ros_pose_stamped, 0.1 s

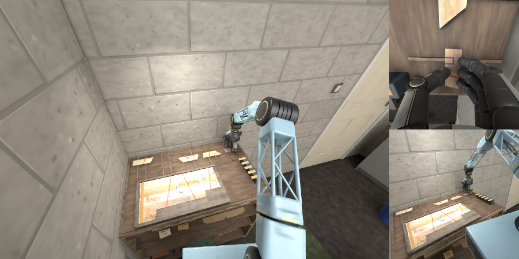R 860 -144 42, 0 0 -100, 98 19 0, 14, tips 0 -21 176, 30 17 178, 0 17 179, -30 17 178. Base. Camera 26 199 886, 79 -4 -61, -5 -100 0
pose: {position: {x: 0.8597, y: -0.1437, z: 0.0421}, orientation: {x: -0.638, y: -0.770, z: -0.002, w: 0.001}}
gripper: {position: 0.0142}
thumb: {thumb_x: 0.0000, thumb_y: -0.0205, thumb_z: 0.1764}
index: {index_x: 0.0303, index_y: 0.0170, index_z: 0.1785}
middle: {middle_x: 0.0000, middle_y: 0.0170, middle_z: 0.1785}
ring: {ring_x: -0.0303, ring_y: 0.0170, ring_z: 0.1784}
base: {forward: 0.0000, left: 0.0000, turn_left: 0.000}

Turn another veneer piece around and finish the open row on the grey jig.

pose: {position: {x: 0.8598, y: -0.1437, z: 0.0464}, orientation: {x: -0.638, y: -0.770, z: -0.002, w: 0.001}}
gripper: {position: 0.0000}
thumb: {thumb_x: 0.0000, thumb_y: -0.0154, thumb_z: 0.1744}
index: {index_x: 0.0303, index_y: 0.0144, index_z: 0.1783}
middle: {middle_x: 0.0000, middle_y: 0.0140, middle_z: 0.1779}
ring: {ring_x: -0.0303, ring_y: 0.0157, ring_z: 0.1775}
